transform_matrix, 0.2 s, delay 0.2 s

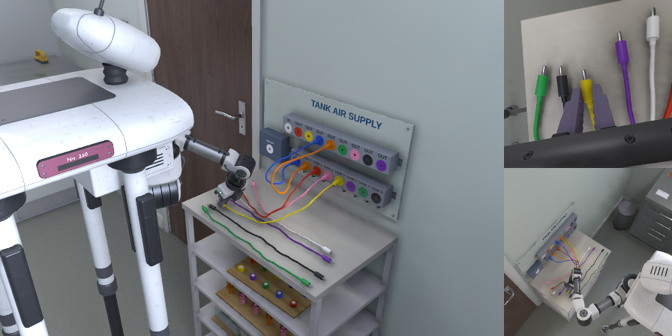R 605 201 22, -4 51 -86, 100 8 0, 13. Base. Camera -256 -932 924, 59 66 -47, 75 -66 0
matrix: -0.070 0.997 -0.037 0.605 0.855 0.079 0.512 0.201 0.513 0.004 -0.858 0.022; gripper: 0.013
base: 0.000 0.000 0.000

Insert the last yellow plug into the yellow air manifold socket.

matrix: 0.001 1.000 0.013 0.611 0.859 -0.008 0.512 0.165 0.512 0.010 -0.859 0.089; gripper: 0.000
